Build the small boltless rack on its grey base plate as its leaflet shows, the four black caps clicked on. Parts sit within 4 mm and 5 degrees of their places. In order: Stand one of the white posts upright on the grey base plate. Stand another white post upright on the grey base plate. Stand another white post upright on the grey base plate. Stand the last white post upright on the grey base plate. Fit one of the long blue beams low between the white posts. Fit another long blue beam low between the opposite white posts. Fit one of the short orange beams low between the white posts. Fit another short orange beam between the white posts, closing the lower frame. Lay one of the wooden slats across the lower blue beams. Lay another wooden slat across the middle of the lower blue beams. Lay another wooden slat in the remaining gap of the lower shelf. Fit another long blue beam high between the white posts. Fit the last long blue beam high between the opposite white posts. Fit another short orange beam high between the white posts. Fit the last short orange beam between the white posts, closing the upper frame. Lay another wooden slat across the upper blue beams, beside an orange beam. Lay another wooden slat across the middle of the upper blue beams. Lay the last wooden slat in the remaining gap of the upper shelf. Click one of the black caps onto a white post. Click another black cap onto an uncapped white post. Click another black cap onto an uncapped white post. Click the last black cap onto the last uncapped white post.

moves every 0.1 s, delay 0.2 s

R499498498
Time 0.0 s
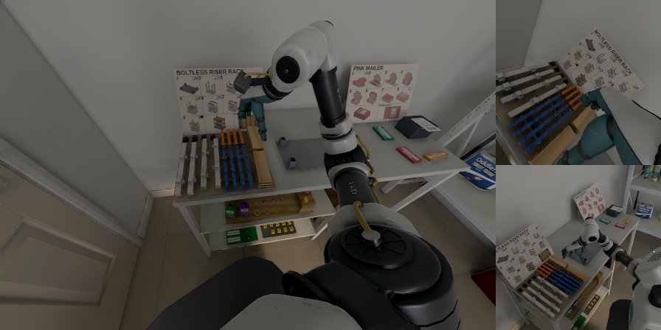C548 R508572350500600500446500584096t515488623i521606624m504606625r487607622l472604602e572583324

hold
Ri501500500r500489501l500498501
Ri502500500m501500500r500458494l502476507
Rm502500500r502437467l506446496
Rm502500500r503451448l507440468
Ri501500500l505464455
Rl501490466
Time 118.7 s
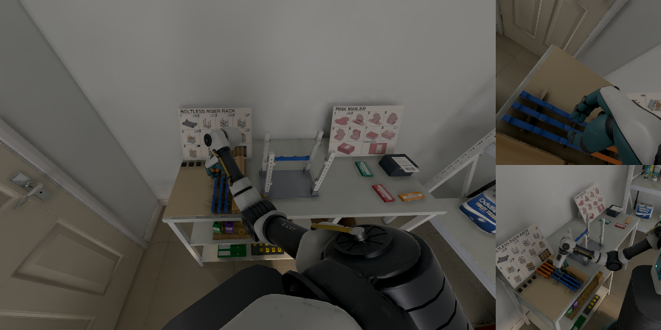C545 R465650371519598499402519501019t515530624i523563625m507564626r490540566l479539559e510615304

R491527495
R498517498500499500500
hold
hold
hold
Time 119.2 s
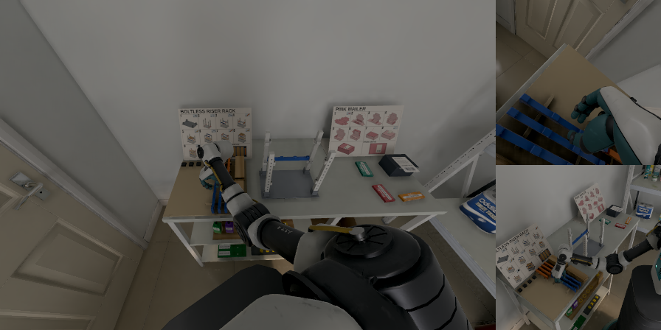C545 R461660370519598501402519496019t515530624i523563625m507564626r490540566l479539559e507615302

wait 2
R499503499
R499509499
R499514498
R499516498
R500516498
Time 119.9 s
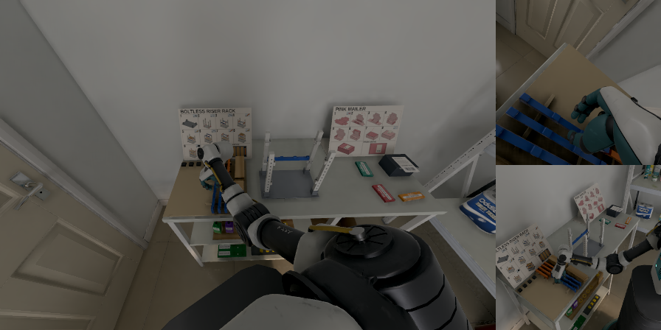C545 R461663370519598501402519496019t515530624i523563625m507564626r490540566l479539559e507615302

R500513499t500505500i500495500m500494500
R500508499
R500504499t500505500i500494500m500494500
Rt500501500i500494500
Rt500502499i500499499m500499499
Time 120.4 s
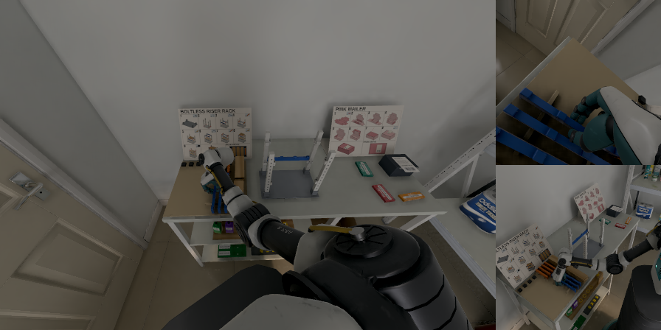C545 R461669370519598501402519496010t515533625i523559626m507558626r490540566l479539559e507616302

Rt501509497i500498498m499497498r500500499
Rt502517495i499496498m499494497r500500497l500500497
Rt502519494i499492498m499492497
R499497499t502517494i498492497r500500497l501500497
R499490498i498491497m500491496r500500497l501501498
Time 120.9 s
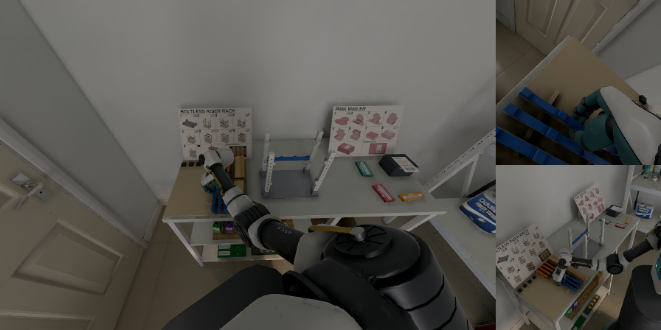C545 R461669370519598501402519496007t515535624i524558625m506558625r490540563l478539557e507616302

R500481498l501501498
R500471498r500500497l500500498
R502466496500502500500l500500498
R506463490500506499500t501515495r500501497l500500498
R511464483501510498500
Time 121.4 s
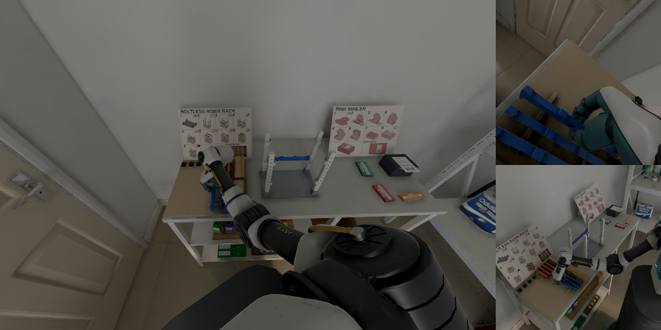C545 R461662369519598501402519496007t515536624i523558626m507558626r490540560l479540554e507616301

R517466476501514498500r500501498l500501498
R522469472501517499500
R525472470501519499500
R526475470501519500500r500501499
R527478471501519501500
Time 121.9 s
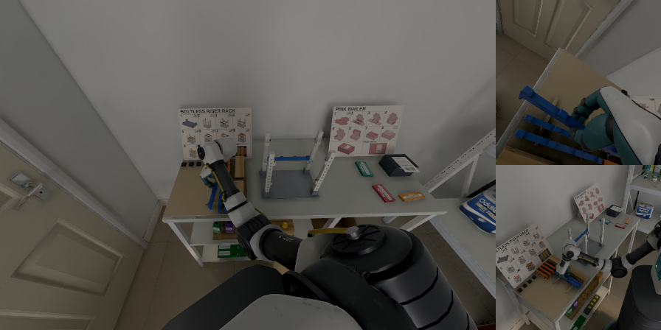C545 R468647361520598498403520516007t515536624i523558626m507558626r490541557l478541551e511623291

R528482473501519502500
R529485475501519503500
R530487476502519504500
R531488477502518505500
R531489477502518506500
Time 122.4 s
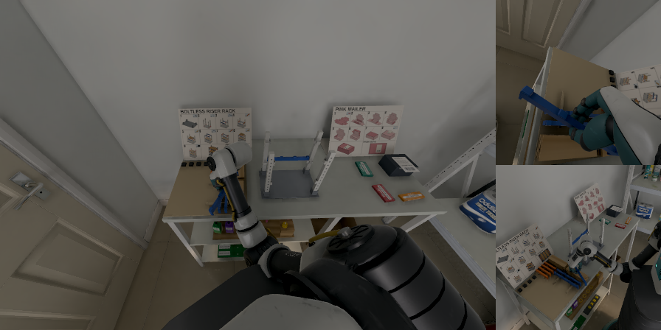C545 R483638347515599495414516548007t515536624i523558626m507558626r490542556l478541551e518631280

R529490480502516505500
R525492483501514505500
R515495489501508503500
hold
hold
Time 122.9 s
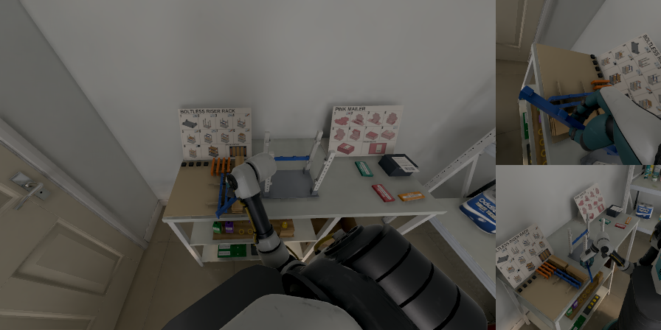C545 R495634339505600495427507568007t515536624i523558626m507558626r490542556l478541551e533635271

hold
hold
hold
B500500499
B500500491
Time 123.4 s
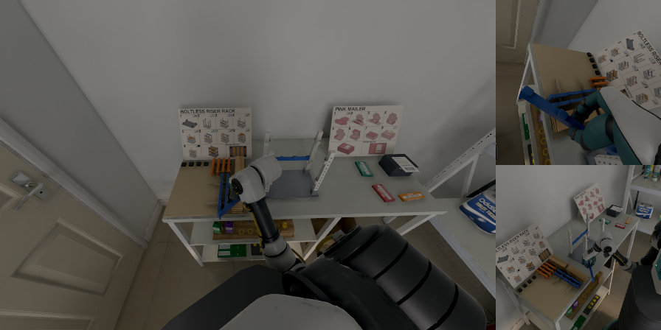C545 R495634339505600495427507568007t515536624i523558626m507558626r490542556l478541551e533635271

B500500475
R499498499 B501500457
B502501442
B502501434
B502500430
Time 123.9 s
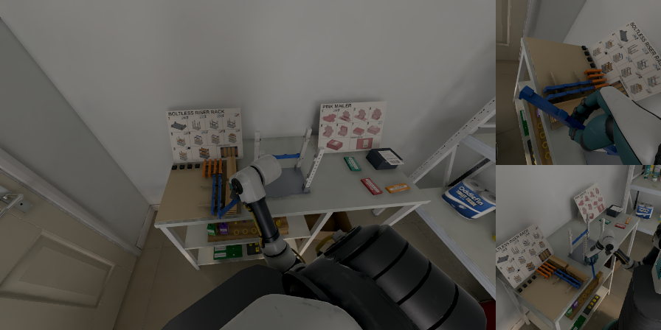C545 R495634339505600495427507568007t515536624i523558626m507558626r490542556l478541551e533635271

B502500433
B502500440
B501500454
B500500471
B500500488
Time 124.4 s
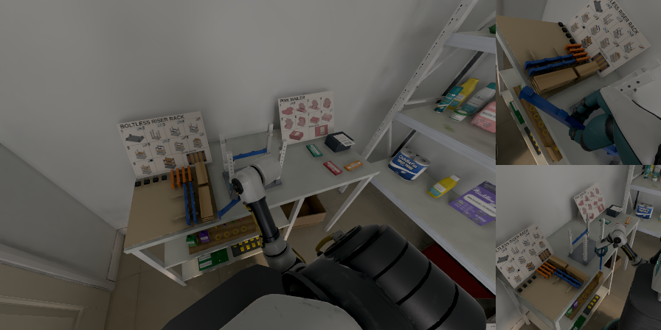C545 R495634339505600495427507568007t515536624i523558626m507558626r490542556l478541551e533635271

hold
hold
hold
hold
hold
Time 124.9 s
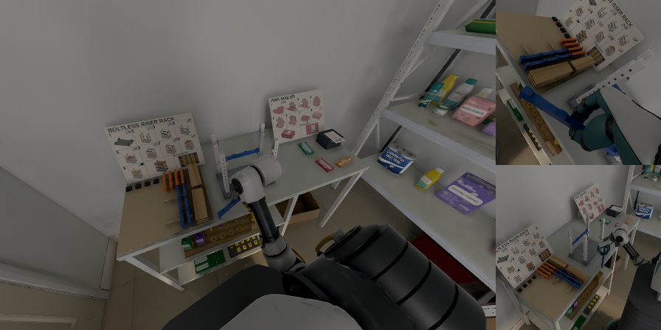C545 R495634339505600495427507568007t515536624i523558626m507558626r490542556l478541551e533635271

R502498507502504501500
R506497517504508502500
R511497526506511503500
R513497531508513504500
R515498534509515505500
R516498536509515506500
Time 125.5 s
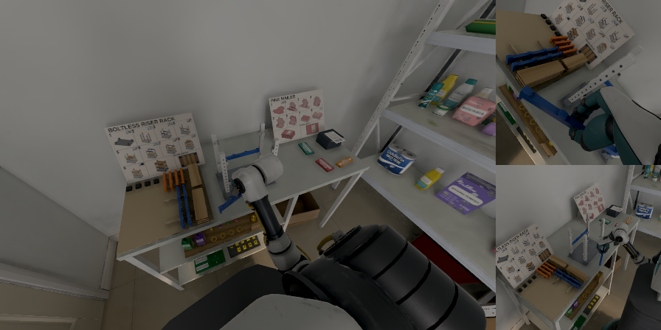C545 R498634346502600500435501576007t515536624i523558626m507558626r490542556l478541551e542635275

R517499538509515506500
R517501539509515506500
R514507536508513505500
R511512532506510505500
R505517523504506503500
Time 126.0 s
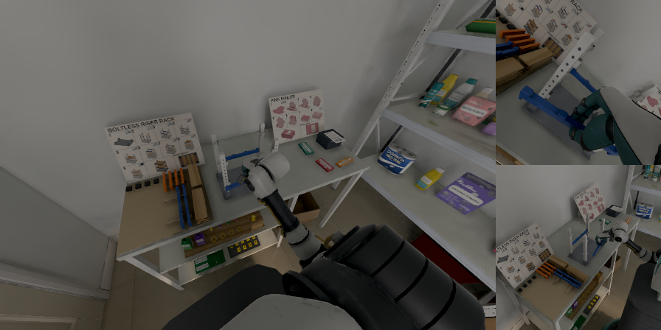C545 R506634365494599514456485588007t515535624i523558626m507558626r490542556l478541551e557631280

R501518515
R497513506
hold
hold
hold
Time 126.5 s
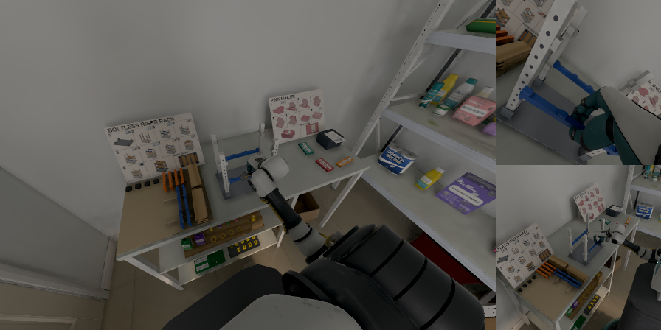C545 R507642373492598519463479590007t515535624i523558626m507558626r490542556l478541551e558631279

R500499500
R501499502501502500500t502514495i499491496m499490495r499501500l500501500
R501499503501503500500
R499498504501503500500
R498498504501503500500
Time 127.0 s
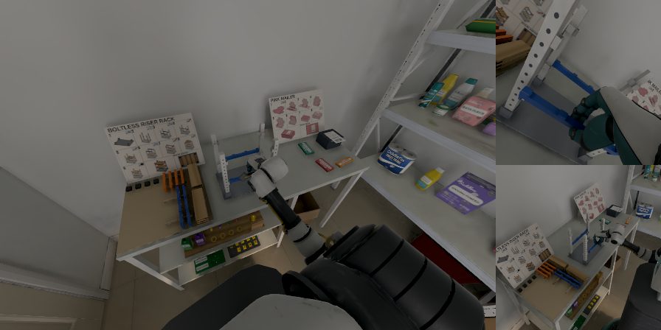C545 R508642375492598520465478591007t515535624i524557625m507557625r490543556l478542551e557631279

R497498503500503500500
R497499503500503500500
R496499502500503500500
R496499501
R495498500
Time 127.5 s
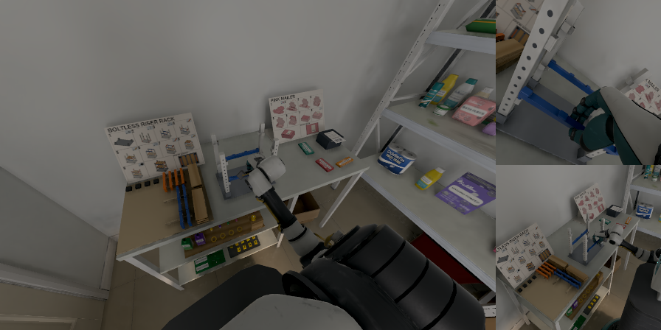C545 R507642376493598521469478593007t515535624i524557625m507557625r489543556l478542551e554632280

R495498500
R496499501
R497500503500499499500
R498499504500498499500
R498499505500497500500
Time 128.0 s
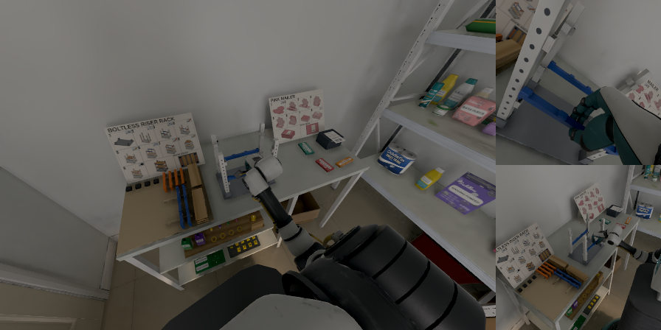C545 R506642377493598521469478593007t515535624i524557625m507557625r489543556l478542551e551632280

R498499505500496500500
R499499505500495500500
hold
hold
hold
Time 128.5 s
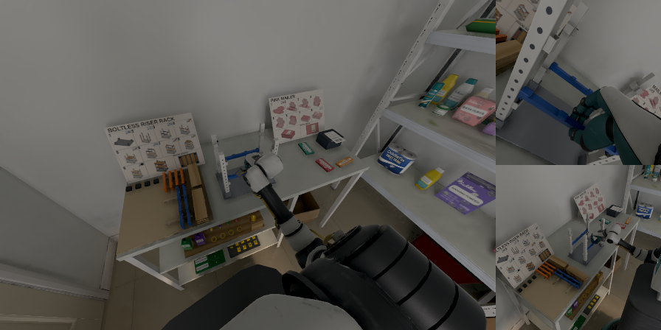C545 R505643380492598520464479591007t515535624i524557625m507557625r489543556l478542551e553631283

hold
hold
hold
R499499499
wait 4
R498498500499500499500
R498498500498500498500
R498500500
R499502499
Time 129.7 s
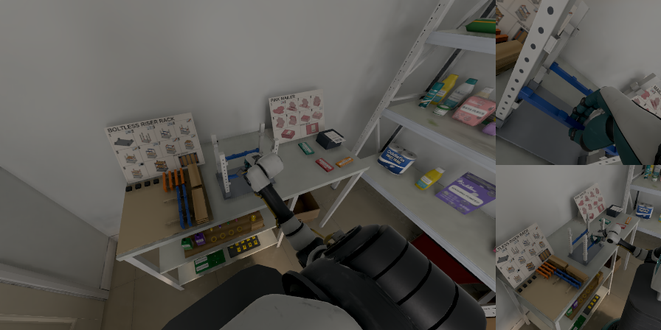C545 R505643380493598519463479591007t515535624i524557625m507557625r489543556l478542551e551631284

R499503499
R500502498
R500501497
R501500496
R501500496t502516495i498493498
